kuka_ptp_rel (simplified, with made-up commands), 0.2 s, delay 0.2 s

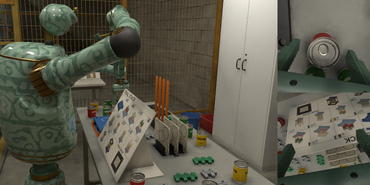R joints 123 36 -78 118 -103 130 -139, 325 -126 397, 0 0 -100, 0 100 0, 110. L joints 78 61 -85 43 132 -96 98, 483 576 68, 1 -20 -98, -100 0 -1, 82. Torso joints 363. Base. Camera 119 -1180 563, 26 94 -23, 96 -26 1

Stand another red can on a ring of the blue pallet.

L: PTP_REL {A1 -0.63, A2 -0.54, A3 0.14, A4 -0.86, A5 -0.08, A6 0.58, A7 -0.72}
